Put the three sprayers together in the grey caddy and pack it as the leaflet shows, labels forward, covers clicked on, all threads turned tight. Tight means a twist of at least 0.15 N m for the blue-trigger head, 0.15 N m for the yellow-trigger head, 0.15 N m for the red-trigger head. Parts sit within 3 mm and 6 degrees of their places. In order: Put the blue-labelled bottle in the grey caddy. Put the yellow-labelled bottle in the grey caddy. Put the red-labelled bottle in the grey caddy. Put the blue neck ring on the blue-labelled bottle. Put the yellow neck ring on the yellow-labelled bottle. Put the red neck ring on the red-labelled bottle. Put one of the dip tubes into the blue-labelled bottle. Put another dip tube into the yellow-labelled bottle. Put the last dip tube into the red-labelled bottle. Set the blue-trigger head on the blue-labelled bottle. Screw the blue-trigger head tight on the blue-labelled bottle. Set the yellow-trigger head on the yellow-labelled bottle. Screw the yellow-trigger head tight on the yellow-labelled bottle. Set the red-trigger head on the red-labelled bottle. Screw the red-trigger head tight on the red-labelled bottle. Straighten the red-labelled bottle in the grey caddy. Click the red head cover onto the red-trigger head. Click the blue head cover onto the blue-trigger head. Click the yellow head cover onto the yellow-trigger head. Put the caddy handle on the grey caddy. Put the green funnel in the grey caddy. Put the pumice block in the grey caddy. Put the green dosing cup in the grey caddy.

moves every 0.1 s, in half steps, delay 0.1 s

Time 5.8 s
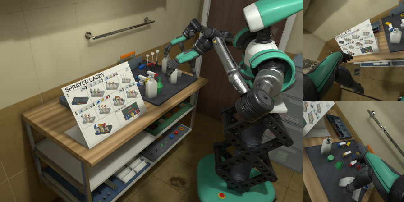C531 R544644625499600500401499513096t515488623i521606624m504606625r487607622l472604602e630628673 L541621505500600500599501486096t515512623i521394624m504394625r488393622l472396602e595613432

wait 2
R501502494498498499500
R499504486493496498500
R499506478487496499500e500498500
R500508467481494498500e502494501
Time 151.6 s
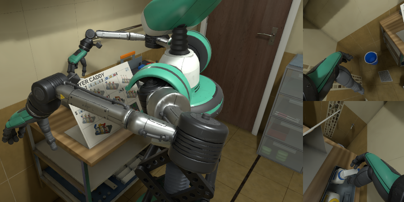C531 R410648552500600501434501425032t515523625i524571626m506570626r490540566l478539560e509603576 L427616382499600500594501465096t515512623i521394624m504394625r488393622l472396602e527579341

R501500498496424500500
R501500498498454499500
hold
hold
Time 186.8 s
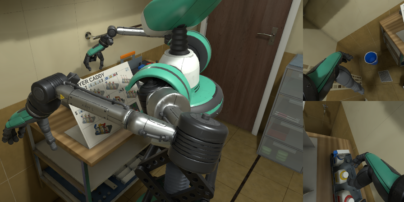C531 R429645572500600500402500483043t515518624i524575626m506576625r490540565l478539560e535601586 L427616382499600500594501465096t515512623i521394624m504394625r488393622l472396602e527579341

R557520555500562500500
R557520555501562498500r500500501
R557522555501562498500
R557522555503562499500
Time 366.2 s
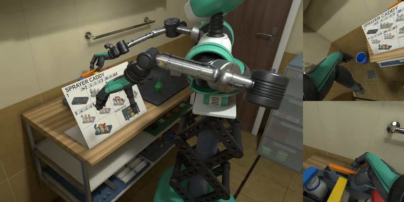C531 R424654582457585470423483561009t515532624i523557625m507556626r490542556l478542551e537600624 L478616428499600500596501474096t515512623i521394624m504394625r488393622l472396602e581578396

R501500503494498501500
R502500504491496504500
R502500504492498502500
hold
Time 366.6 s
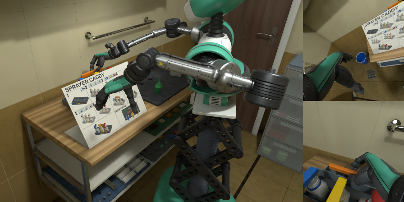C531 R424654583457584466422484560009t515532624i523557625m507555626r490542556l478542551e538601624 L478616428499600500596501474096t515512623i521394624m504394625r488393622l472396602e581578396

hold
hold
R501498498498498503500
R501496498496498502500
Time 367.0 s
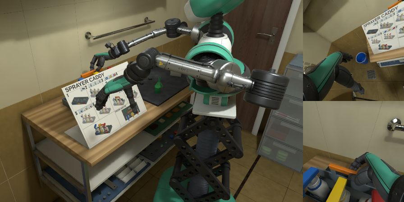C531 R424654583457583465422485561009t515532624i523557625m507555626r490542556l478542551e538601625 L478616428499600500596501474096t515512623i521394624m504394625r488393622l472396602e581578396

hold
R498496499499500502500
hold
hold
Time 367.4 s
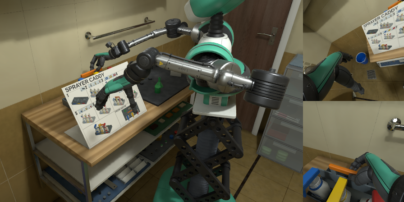C531 R424654582456582463422485560009t515532624i523557625m507556626r490542556l478542551e538601625 L478616428499600500596501474096t515512623i521394624m504394625r488393622l472396602e581578396

hold
hold
R500506500
R498514499500502500500
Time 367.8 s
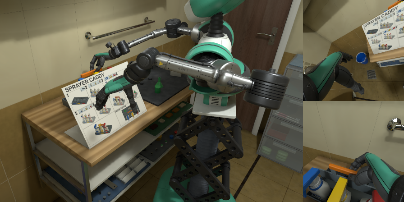C531 R424654582456582463422485560009t515532624i523557625m507556626r490542556l478542551e538602625 L478616428499600500596501474096t515512623i521394624m504394625r488393622l472396602e581578396

R498518499
R500516500
hold
hold
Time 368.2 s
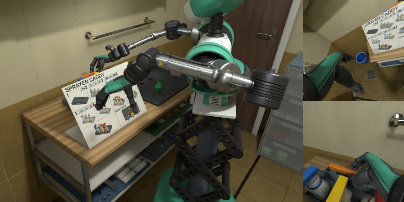C531 R423658582456582464422485561009t515532624i523557625m507555626r490542556l478542551e538604624 L478616428499600500596501474096t515512623i521394624m504394625r488393622l472396602e581578396

hold
hold
R502504501
R502510501
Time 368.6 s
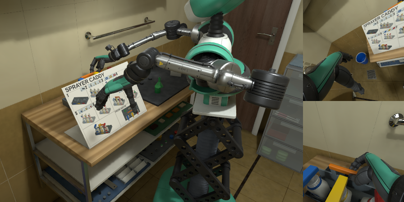C531 R423658582456582464422485561009t515532624i523557625m507555626r490542556l478542551e538604624 L478616428499600500596501474096t515512623i521394624m504394625r488393622l472396602e581578396

R502518501
R500522500
R501524498
R501520498e495504497
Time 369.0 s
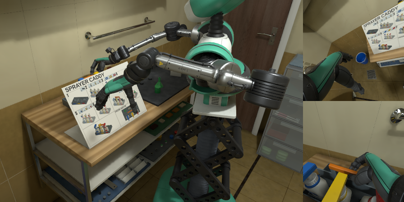C531 R423662582456582464422485561009t515532624i523557625m507556626r490542556l478542551e538606624 L478616428499600500596501474096t515512623i521394624m504394625r488393622l472396602e581578396

R501518498
R500512500i499493497m499491495r500501500
R500506500
hold
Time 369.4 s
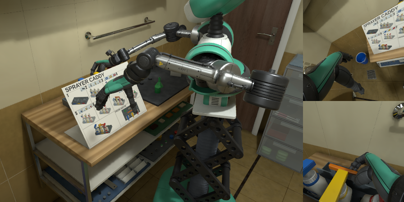C531 R423665582456582464422485561009t515532624i524557625m506555625r490543556l478542551e537607623 L478616428499600500596501474096t515512623i521394624m504394625r488393622l472396602e581579396

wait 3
Rt502514496i499495498m499494497
Rt500505499i500498500m500498499
R500500500t500499500i500501500m500501500
R499498502t500499500i500501500
R499482502t500498500i500502500m500502500
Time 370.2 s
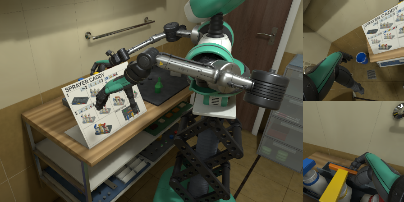C531 R424665582456582464422485561012t515530625i524558625m506557625r490543556l478542551e537607623 L478616428499600500596501474096t515512623i521394624m504394625r488393622l472396602e581579396

R500466500t500498500i500502500m500502500
R500468500t500495500i500506500m500507500r500499501l500499501
Rt500495500i500507500m500509500r500500503l500499504
Rt500498500i500506500r500498506l500499503
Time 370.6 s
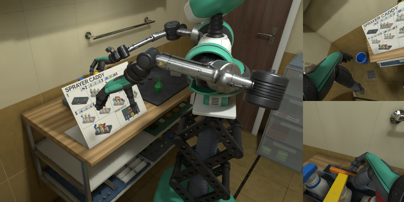C531 R423660582456582464422485561020t515527625i524562625m506561625r490543557l478541552e537605624 L478616428499600500596501474096t515512623i521394624m504394625r488393622l472396602e581579396

Rr500499503l501499505
Ri500502500r500497504l501499504
R501498503t500499500i500502500m500502500r500498504l501499504
R500490522501496498500t500495500i500506500m500506500
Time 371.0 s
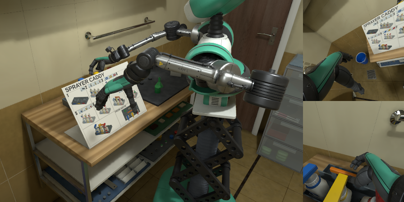C531 R423660582456582464422485561027t515526625i524567625m506567625r490540562l479539557e537605624 L478616428499600500596501474096t515512623i521394624m504394625r488393622l472396602e581579396

R503478544502494497500
R511470571503490495500r500501501l500500501e531464527
R525468584504484493500r500501501e541454533
R546476584508478491500
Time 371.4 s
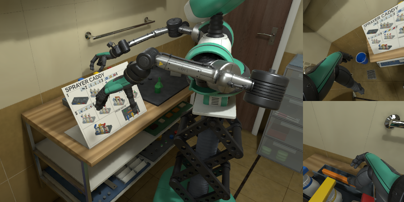C531 R425656593460584463418486556037t515521624i524572625m506573625r490540565l479539559e541601627 L478616428499600500596501474096t515512623i521394624m504394625r488393622l472396602e581579396

R571490571510474488500
R584498558513470487500
R589504550512468489500
R594510543514468490500
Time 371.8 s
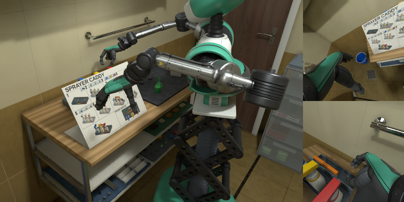C531 R440654608473589464409488539037t515521624i524573625m506573625r490540566l479539560e554594636 L478616428499600500596501474096t515512623i521394624m504394625r488393622l472396602e581579396

R596512540514468490500
R598514536515468488500
R598512536515468491500
R598512536515468491500
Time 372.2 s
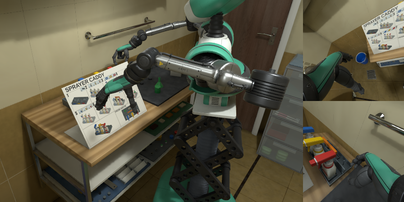C531 R460657617487594470402491517037t515521624i524573625m506573625r490540566l479539560e570594641 L478616428499600500596501474096t515512623i521394624m504394625r488393622l472396602e581579396

R598514536517468492500
R598514536516468494500
R599516535516468494500
R600516533517468496500
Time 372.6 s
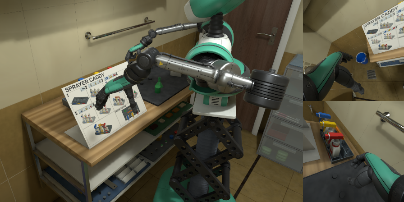C531 R480660625495598480400494494037t515521624i524573625m506573625r490540566l479539560e587597643 L478616428499600500596501474096t515512623i521394624m504394625r488393622l472396602e581579396

R600518528517468496500
R603522521517468496500
R603524509515470498500e583520474
R598530487514474500500e580522471
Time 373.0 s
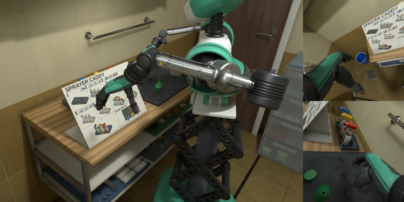C531 R502664631500600492404498472037t515521624i524573625m506573625r490540566l479539560e604599641 L478616428499600500596501474096t515512623i521394624m504394625r488393622l472396602e581579396

R590536467510478499500e574518469
R569534463507484500500e555510473
R546534468506490499500
R522524481
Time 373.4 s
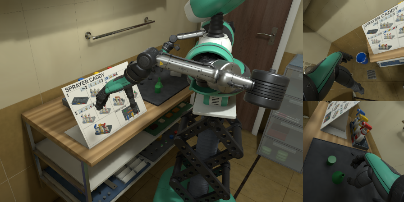C531 R518671625499600500409499459037t515521624i524573625m506573625r490540566l479539560e620603635 L478616428499600500596501474096t515512623i521394624m504394625r488393622l472396602e581579396

R506516494
R500508500
hold
hold
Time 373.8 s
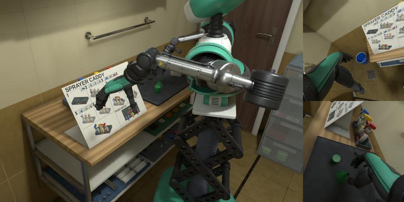C531 R520674624500600500409500458037t515521624i524573625m506573625r490540566l479539560e622603634 L478616428499600500596501474096t515512623i521394624m504394625r488393622l472396602e581579396

R503512502t500504500i500497500m500497500
R504524505t500506500i500495500m500495500
R502534504498502499500m500495500
R501534503t500505500i500495500m500494500
R502532501t500505500i500495500m500495500
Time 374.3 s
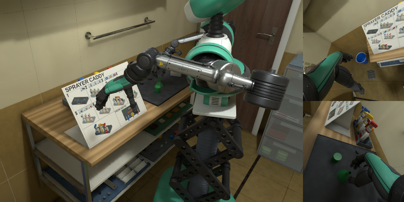C531 R520678625500600500409500458028t515526624i524568625m506569626r490540566l479539560e621603635 L478616428499600500596501474096t515512623i521394624m504394625r488393622l472396602e581579396

R502524501i500495500m500494500
R500514500t500504500i500495500m500494500
Rt500505500i500495500m500494500
Rt500505500i500495500m500494500
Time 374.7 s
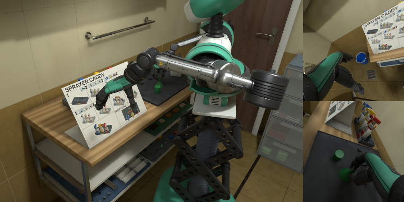C531 R520684625501600500409500459017t515531625i524563625m506562626r490540566l479539560e619603636 L478616428499600500596501474096t515512623i521394624m504394625r488393622l472396602e581579396

Rt500505500i500495500m500494500
Rt500505500i500495500m500494500
R500498500t500500499i500494500m500499499
R500490500t500506498i499498499m500497498
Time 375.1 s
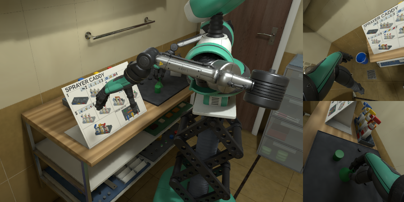C531 R520684625501600500409500459008t515534625i524557626m507556626r490540566l479539560e619603636 L478616428499600500596501474096t515512623i521394624m504394625r488393622l472396602e581579396

R497480498t501512496i498497498m499495497r500500498l500500498
R471470489t502516495i498496497m499494497r500500497l501500497
R442468480t502512497i499495498m499495498
R417472473t501510497m500495498r500500497l501501497
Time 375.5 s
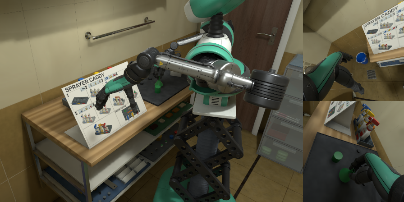C531 R518680624500600500409500459005t515536624i524557625m506555625r491540564l479539558e618602636 L478616428499600500596501474096t515512623i521394624m504394625r488393622l472396602e581579396

R404476472500502500500r500500497
R399476476i498493498l500500498
R400472482t501511496r499500497l500500498
R403466488t501512496i498492497m500494497l500500498
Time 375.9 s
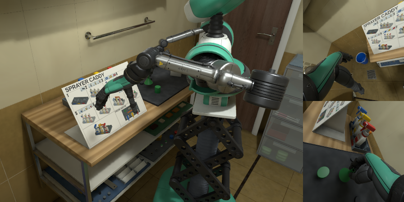C531 R500675618501600499409501459005t515536624i524557626m506555625r491540561l479540555e600600642 L478616428499600500596501474096t515512623i521394624m504394625r488393622l472396602e581579396

R404464494502502501500t502514495m500493497r500501497l500501498e410476504
R404462498t501512496m500494497r500501498l500501498
R402458501t502513496
R402462501t502514495i498492497m499493497r500501499l500501498
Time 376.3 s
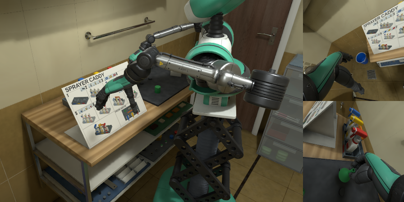C531 R479667616501600500408501460005t515536624i524557625m507555625r490541558l479541553e580596643 L478616428499600500596501474096t515512623i521394624m504394625r488393622l472396602e581579396

R401464499501502503500
R401470496r500501499
R401478492e407494464
R399492483502502501500e406496454
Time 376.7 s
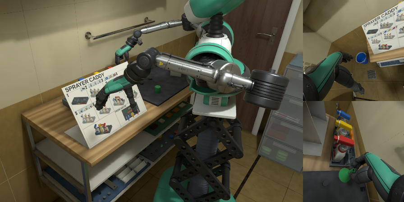C531 R458660616501600500408500461004t515537624i524557625m506554625r490542556l478542551e561594639 L478616428499600500596501474096t515512623i521394624m504394625r488393622l472396602e581579396

R400504474m500494497r499501499
R406520466502502501500
R415534462
R435536468
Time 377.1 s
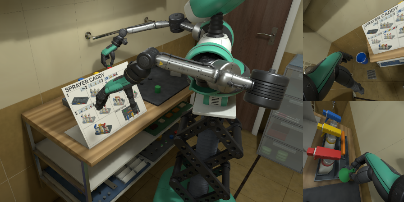C531 R438660611501600500408501461005t515537624i524557625m506554625r490543556l478542551e541595627 L478616428499600500596501474096t515512623i521394624m504394625r488393622l472396602e581579396

R455534478
R478526490
R494518498
Rt501513496
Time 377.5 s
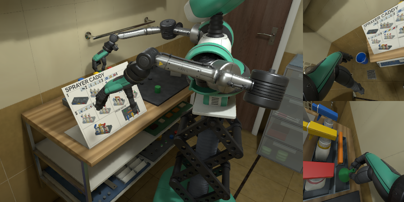C531 R427667605501600500408501462005t515536624i524557625m506554625r490543556l478542551e530601617 L478616428499600500596501474096t515512623i521394624m504394625r488393622l472396602e581579396

hold
hold
R500500500
hold
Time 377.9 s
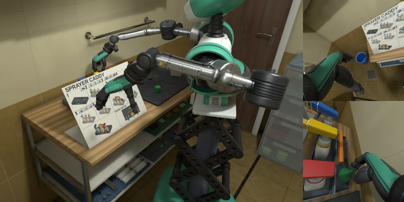C531 R427668606500600500408500462005t515536624i524557625m506554625r490543556l478542551e531602617 L478616428499600500596501474096t515512623i521394624m504394625r488393622l472396602e581579396

hold
R502506504498500506500
R506514506495500511500
R507526507496500510500
R504534505498500506500
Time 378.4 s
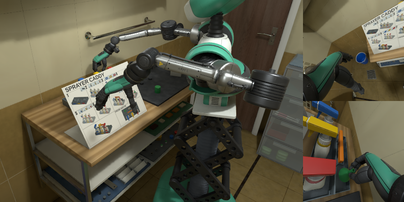C531 R427669606496600499408496462005t515536624i524557625m506554625r490543556l478542551e532603619 L478616428499600500596501474096t515512623i521394624m504394625r488393622l472396602e581579396

R502542501
R500542500e494518491
R500540500e493518488
R500538500e493520488
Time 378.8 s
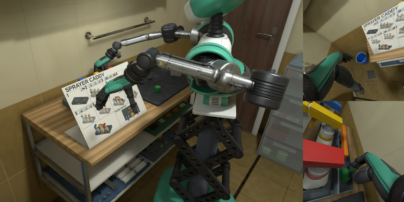C531 R428677606494600498408494462005t515536624i524557625m506554625r490543556l478542551e533608619 L478616428499600500596501474096t515512623i521394624m504394625r488393622l472396602e581579396

R501534498
R502526501t500514495m499495497
R499512502
hold
